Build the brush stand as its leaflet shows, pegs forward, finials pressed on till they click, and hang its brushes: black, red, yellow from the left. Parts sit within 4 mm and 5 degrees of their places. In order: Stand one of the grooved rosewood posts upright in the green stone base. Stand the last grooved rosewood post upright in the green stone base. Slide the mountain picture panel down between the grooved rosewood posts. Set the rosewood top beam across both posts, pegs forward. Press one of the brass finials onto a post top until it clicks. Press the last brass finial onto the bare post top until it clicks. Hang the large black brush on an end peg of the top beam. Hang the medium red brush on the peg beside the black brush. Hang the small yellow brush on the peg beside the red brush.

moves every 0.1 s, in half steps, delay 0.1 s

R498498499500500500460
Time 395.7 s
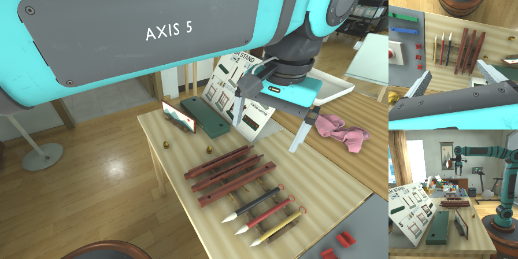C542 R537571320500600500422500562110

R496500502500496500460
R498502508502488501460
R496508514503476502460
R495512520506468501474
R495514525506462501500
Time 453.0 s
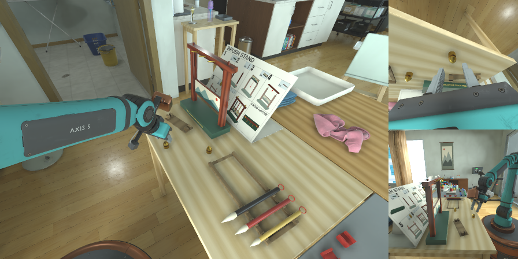C542 R472633381519589542409500541042

hold
hold
hold
R500516500
R502534504
R503548506
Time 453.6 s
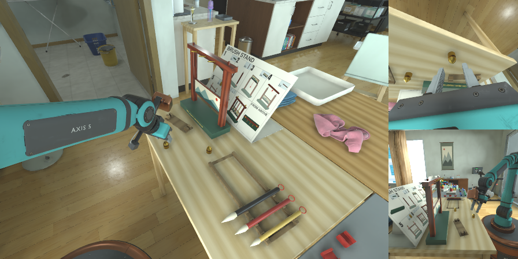C542 R472636382519589542409500541042

R504548509
R501538505
R502526504
hold
R500504500
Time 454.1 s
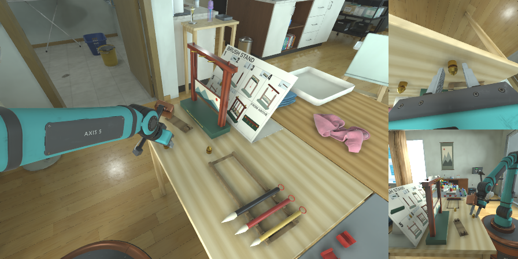C542 R473644384519589542409500541042

hold
hold
R498498499500498500460
R499498497500498500460
R501498498500500500466
hold
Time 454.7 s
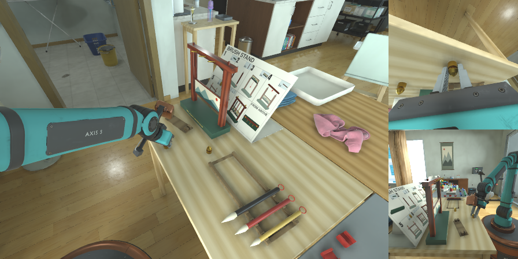C542 R473644384519589542408500540021

R498486499
R498464499
R501434503
R505412512
R509396524
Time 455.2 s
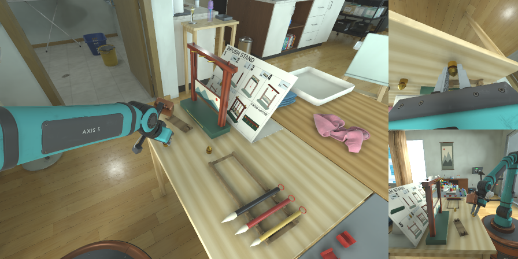C542 R473637384519589542409500541021

R513384540499500502500
R519380555497498501500
R522382564497498501500
R525386573497498501500
R525390575497500501500
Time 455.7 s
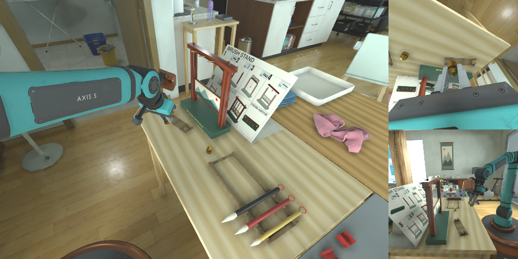C542 R476615393518590540408500540021

R527392581497500501500
R528394582499500502500
R529396585499500502500
R529398585
R530400587500498500500
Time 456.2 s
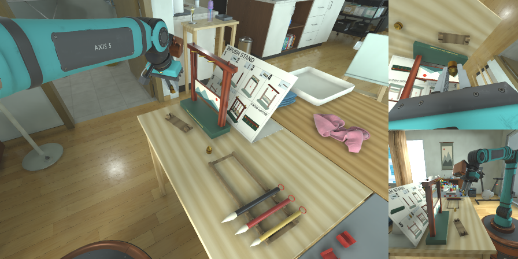C542 R483592411517591538408500540021

R529400589500498500500
R530402590
R531404593
R535406595
R535410598503500499500
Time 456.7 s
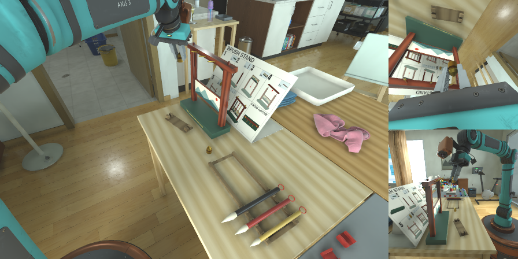C542 R490570431516591538408500539021

R538418601505498499500
R540428605506498497500
R540456598506498497500
R536496584506500497500
R525528559
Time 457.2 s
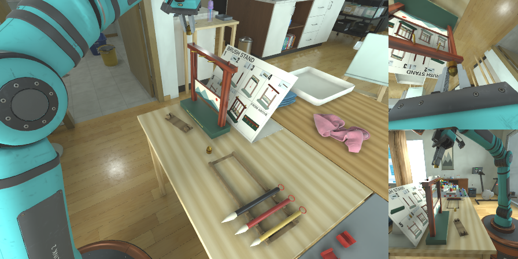C542 R499553456517590540408500538021

R514544531
R505538512
R502524501
hold
hold
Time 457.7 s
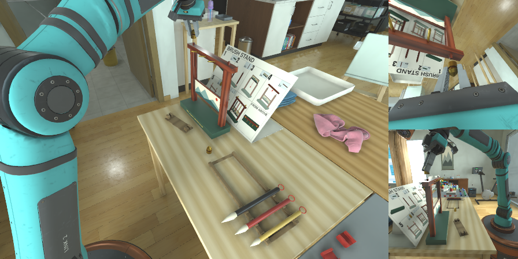C542 R502561462518589542408500539021

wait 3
R500496496
hold
hold
R500508496
R500520496
R500524496
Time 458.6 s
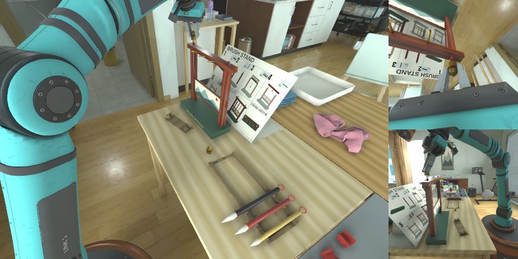C542 R502563462517589542408500539021

R502520497
R502516497
R500514496
R499514497
R501512498
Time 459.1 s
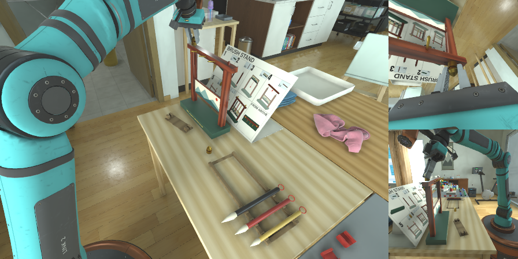C542 R502567462518589542408500539021

hold
R502512501500500500500
R500506500
R501500498
R501494498
R501490498
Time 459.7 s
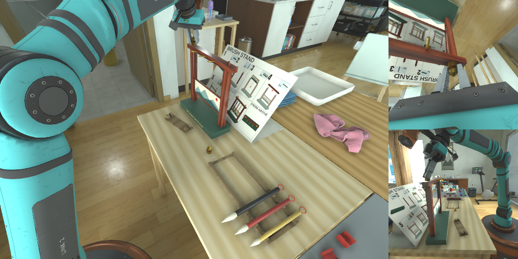C542 R502567462518589542408500539021

R500490496
hold
hold
hold
hold
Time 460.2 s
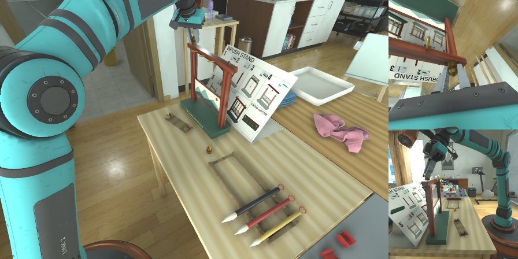C542 R502567462518589542408500539021

R499498497
R499500497
hold
R500498496
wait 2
R501496498500500500521
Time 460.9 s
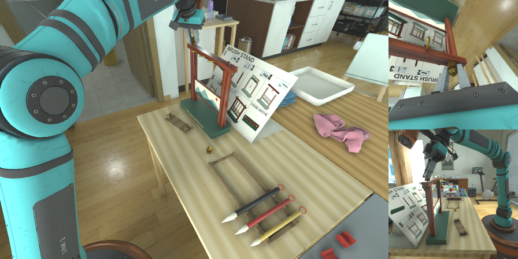C542 R502567462518589542408500539021

hold
hold
R500498496
R500486493
R497464489
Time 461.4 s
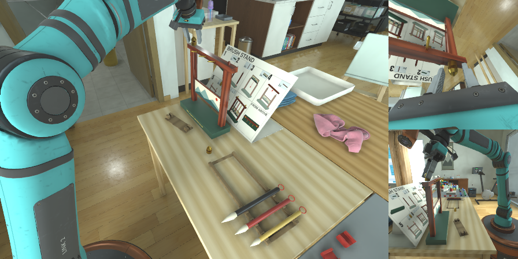C542 R502567462518589542408500539042

R495438481
R496416472
R500416449500502500500
R508430416500506500500
R515458388500508500500
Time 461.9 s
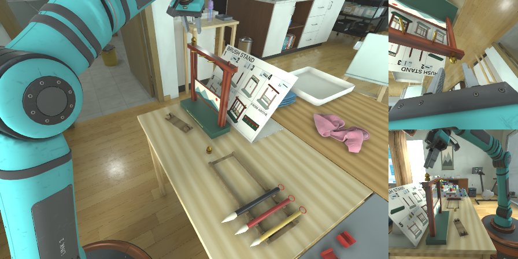C542 R501553456518589542408500539042

R522488372497510501500
R526518369497512501500
R524538373497512501500
R522552376500512500500
R520560379500512500500
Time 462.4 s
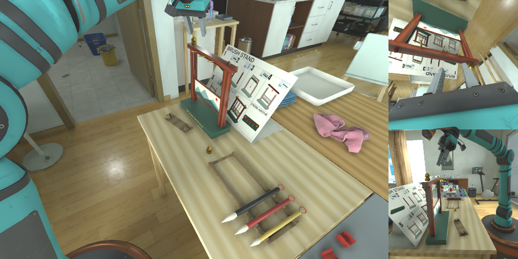C542 R506553432521589540411500546042

R519570386498512499500
R517578392498512499500
R516586398500510500500
R514592401501510498500
R511596407501510498500
